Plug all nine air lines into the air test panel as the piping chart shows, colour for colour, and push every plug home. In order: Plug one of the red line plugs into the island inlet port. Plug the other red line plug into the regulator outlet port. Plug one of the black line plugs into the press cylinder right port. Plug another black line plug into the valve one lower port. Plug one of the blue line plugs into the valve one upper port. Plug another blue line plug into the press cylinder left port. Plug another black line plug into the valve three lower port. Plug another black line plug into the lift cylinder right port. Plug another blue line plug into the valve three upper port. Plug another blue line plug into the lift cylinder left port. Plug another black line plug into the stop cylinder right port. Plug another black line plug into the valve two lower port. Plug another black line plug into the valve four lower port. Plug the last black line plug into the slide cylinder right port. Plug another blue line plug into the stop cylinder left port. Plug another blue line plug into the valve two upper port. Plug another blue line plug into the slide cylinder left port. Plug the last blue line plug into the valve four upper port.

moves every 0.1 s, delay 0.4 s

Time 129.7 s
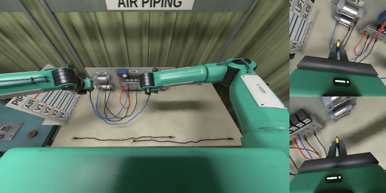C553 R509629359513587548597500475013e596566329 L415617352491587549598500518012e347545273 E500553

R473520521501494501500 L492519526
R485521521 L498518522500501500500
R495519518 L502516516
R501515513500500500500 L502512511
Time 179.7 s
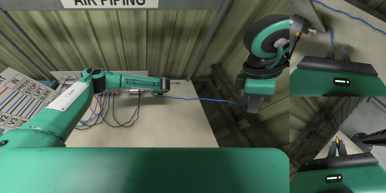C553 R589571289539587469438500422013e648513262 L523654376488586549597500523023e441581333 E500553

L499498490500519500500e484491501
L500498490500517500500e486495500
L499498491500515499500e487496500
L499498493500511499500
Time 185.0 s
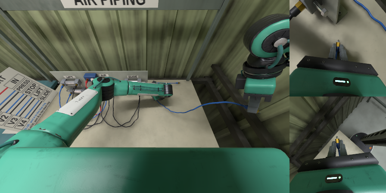C553 R589570289539587469438500422013e648513262 L520665373471587541582500557012e449590330 E500553

L503478489500508500500e495486504
L501489494
L500496498500501500500
hold
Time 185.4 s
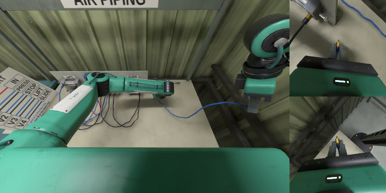C553 R589570289539587469438500422013e648513262 L522652368478586545590500544012e444582333 E500553

hold
hold
hold
hold
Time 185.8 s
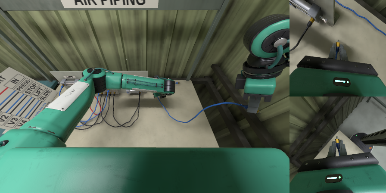C553 R589571289539587469438500422013e648513262 L523648366480587546592500539012e443580333 E500553

hold
hold
hold
R493502501500497500500 L496494497
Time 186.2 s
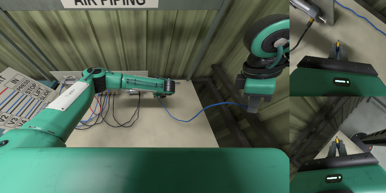C553 R589570289539587469438500422013e648513262 L523648366480586546592500539012e443580333 E500553

R487506504500493500500 L492488496500501500500
R477510510501489500500 L486479494500502500500
R469514514501485500500e470478536 L481473492500503500500
R465516516500482500500e464478541 L479469490500504500500
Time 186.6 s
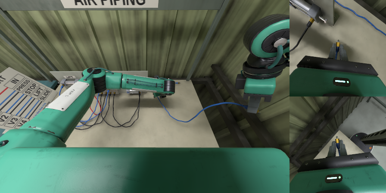C553 R588571289540586469439500421013e647512263 L522647365480586546592500539012e442580333 E500553

R463518517500481501500e461483544 L477468490500504500500
R463519517501481501500e460490543 L475472489499503500500
R463519517501480501500e458494542 L471477488499503500500e469484499
R462518518500481501500e458498540 L467484487500503500500
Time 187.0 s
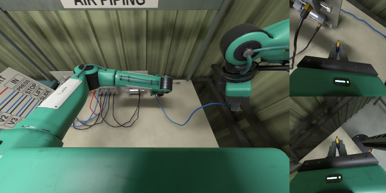C553 R578576294545586477454500411013e639505273 L517639363482586547593500535012e436576334 E500553

R462518518500481501500e458501538 L464488488500504500500
R461519518501480501500e457504535 L462490487500504501500
R461519518501480501500e458506532 L461490487500503501500
R462519518500480501500e459509529 L462490486500503500500
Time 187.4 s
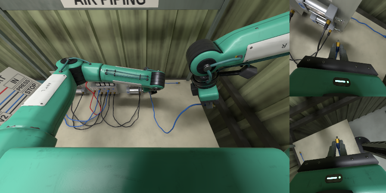C553 R563584302550586490481500402013e622499292 L506628359485587548595500530012e424569334 E500553

R462518518500481501500 L463490487500504500500
R462518518501481501500 L463491487500504500500
R462519518501480501500 L463491487499503500500
R462519517501480500500 L462490487499503500500
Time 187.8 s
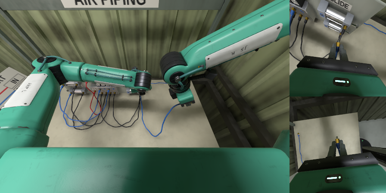C553 R547593310550586505510500401013e603500307 L490624353487586549597500525012e407565331 E500553

R462518517500480500500e464513515 L463490487500504500500e460490475
R462518518500480501500e467513512 L463490487500504500500
R463518518500481501500 L464490487500503501500
R463519517501481501500 L465491487500503501500
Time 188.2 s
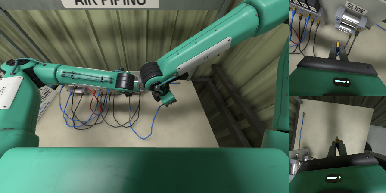C553 R531601318546587519539500408013e586505317 L474620348491587549598500519012e389562323 E500553

R463519517501480501500 L465491488500504500500
R463518518500480501500 L466494490500504500500
R463518517500481501500 L467499494500503500500
R464520518501481501500e475516505 L471508502500503500500e476500466
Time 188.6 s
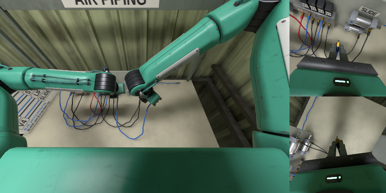C553 R514609327539587531564499423013e571511323 L458616343493587550599500514012e372558311 E500553

R465522519501480501500 L474515510500504500500
R466523519500480500500 L477521516500504500500
R468525520500480500500 L478525518500503500500
R469527520500480501500 L478526518500503501500
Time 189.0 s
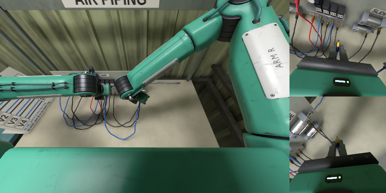C553 R497618334528587541583500444013e560518327 L443615340496587550600500508012e357558294 E500553

R471527520500481501500 L479525518500503500500
R472527520501483501500 L481523517501502500500
R471528520501485501500e493538507 L484522517501502500500
R476528521500489501500e496542507 L490520516
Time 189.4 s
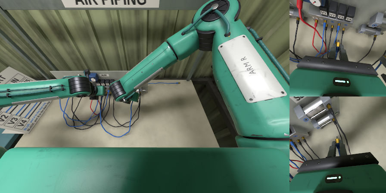C553 R482629343515587548596499471013e550526329 L432625348499587550600500503012e351560283 E500553

R484528521500494501500e498540505 L496518515
R492525520e502538504 L500516514
R499521517500499500500e501529502 L501513512
R503514513e500517501 L501509507e504503508
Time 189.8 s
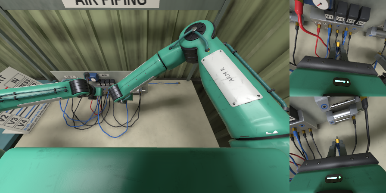C553 R469641352503587550600500495013e545539332 L424636356500587550600500499012e349563280 E500553

R502508507 L501505504
R502502504 L500500502
R502501500
hold
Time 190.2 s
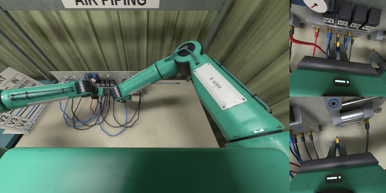C553 R465651360501587550600500499013e544553333 L424642361500587550600500499012e351565283 E500553

hold
R501499499
L502499499
R503499499 L503499499
hold
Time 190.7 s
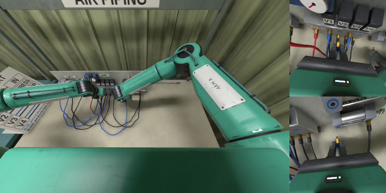C553 R466653362501587550600500499013e544555333 L423643363500586550600500499012e352565284 E500553

L502498498
hold
hold
R502498503 L501498504
R504497508 L501497508
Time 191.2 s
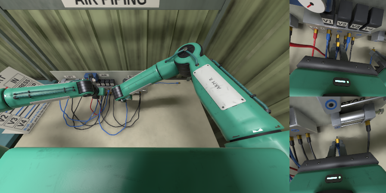C553 R466653362501587550600500499013e545555333 L424644363500587550600500499012e352565284 E500553

R505497512 L501497512
R505497515 L500497515
R504498515 L500497515
R503499512 L500498513
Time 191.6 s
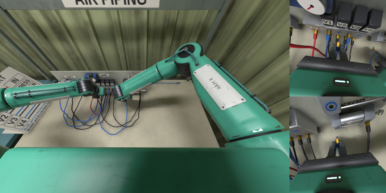C553 R467653363501587550600500499013e545555333 L424643364500586550600500499012e352565285 E500553

R502499510 L501499511
R501498510 L501499511
R501499510 L501499510
R501499509 L501499509
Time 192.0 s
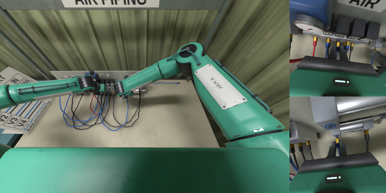C553 R468652369501587550600500499013e546555333 L424643370500587550600500499013e354565288 E500553

hold
hold
hold
hold
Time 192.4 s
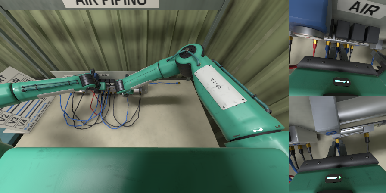C553 R468652372501587548600500499013e547556335 L423643373500587549600500499012e355565291 E500553

R501499501 L502499502
R501498497 L502499498
R501498496 L502499497
hold
hold
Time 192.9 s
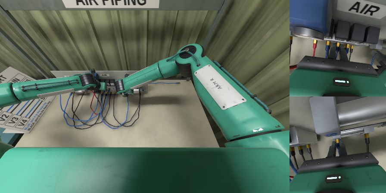C553 R468652373501587549600500499013e547556335 L423643373500587549600500499012e355565291 E500553

R501498497500500500514 L502499498500500500514
R501498497500500500511 L502499498500500500511
hold
hold
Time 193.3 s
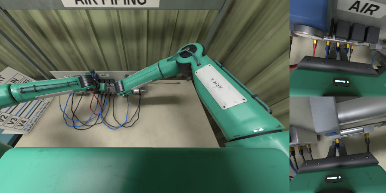C553 R468652371501587550600500499013e547555333 L424643371500587550600500500012e355565289 E500553

R501499499 L500498498
R501494496 L501493496
R501488491 L501487492e497494496
R503479482 L499481482e492491488
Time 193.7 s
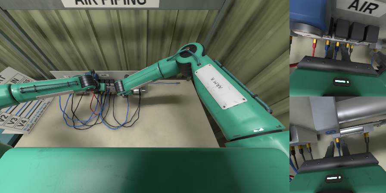C553 R468652371501587550600500499024e547555333 L424643371500587550600500500023e354565289 E500553

R505472474500502500500 L496478472e488491480
R509469465500505500500 L489480465e483491470
R515469460500508500500 L480484464
R524471461500512500500 L468490472
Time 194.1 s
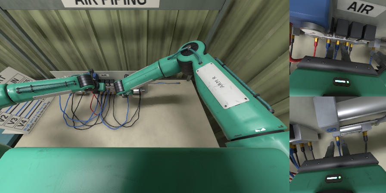C553 R468648367501587550600500499024e548552333 L423639367500587550600500499023e352564285 E500553

R532472463500515500500 L459493481
R538474466500516500500 L459496489
R542474468500516499500 L466497494
R544474468500516499500 L479498497500500500500
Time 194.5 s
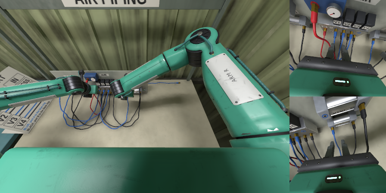C553 R473635353505587550600500490024e551543333 L417631355500587550600500499023e347560275 E500553

R544475468499516499500 L490498498
R544477472499516500500e524481495
R543480480500516500500e526485495 L500499499
R540490496500516499500e526492496
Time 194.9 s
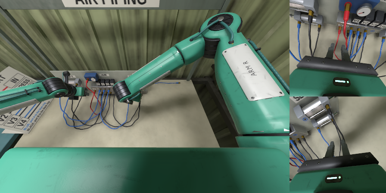C553 R489624339516586548595501468024e559534332 L400630351500587550600500499023e341559257 E500553

R538501513499516499500e529502497
R537509528499517499500
R537513537500516500500
R537515540500516500500
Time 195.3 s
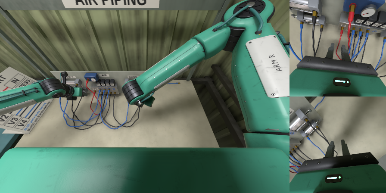C553 R507616329526586543585501447024e570527330 L398631351500587550600500499023e340559255 E500553

R536515540500516500500 L501498499
R535515540501515500500
R535516540501515500500
R535515540501515500500
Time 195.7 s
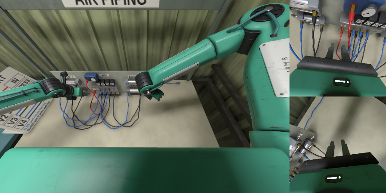C553 R522620342535587535570500429024e584529329 L398630351500587550600500499023e340559254 E500553

R536515541500516500500
R535515540500515500500e505513501
R535516540501515500500
R534515540501515500500
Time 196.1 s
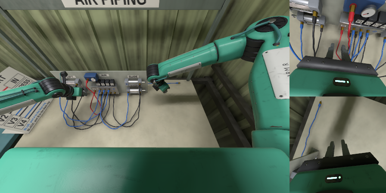C553 R537627360543587526551500414024e593535328 L398630351500587550600500499023e340559254 E500553

R534515540501515500500
R534515540501515500500
R534515540501515500500
R533516540501513500500
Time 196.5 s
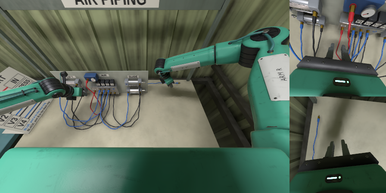C553 R552634378548587515530500405024e597541328 L398630351500587550600500499023e340559254 E500553

R532517540501510500500
R529520538501506500500
R526522534501503500500
R519520525
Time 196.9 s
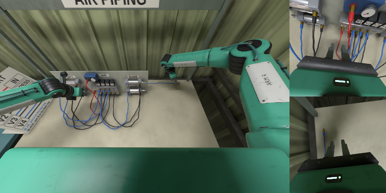C553 R567641395550587503507500400024e595550329 L398630351500587550600500499023e340559254 E500553

R511515517
R505508508
hold
hold
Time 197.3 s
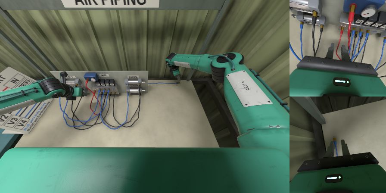C553 R580651412550587499498499400024e584566332 L398630351500587550600500499023e340559254 E500553

hold
hold
R500507499
R501515498
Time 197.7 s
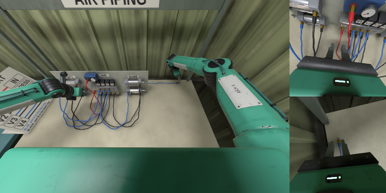C553 R581653414550587499499500400024e581570332 L398630351500587550600500499023e340559254 E500553

R501522497500499500500
R501524497
R500520497
R501512498
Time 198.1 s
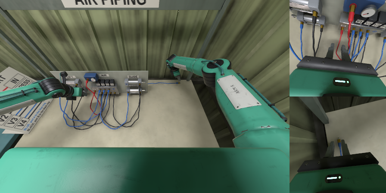C553 R581656415550587500499500400024e580571332 L398630351500587550600500499023e340559254 E500553

R501505498
R501501498
hold
R501499498500500500476
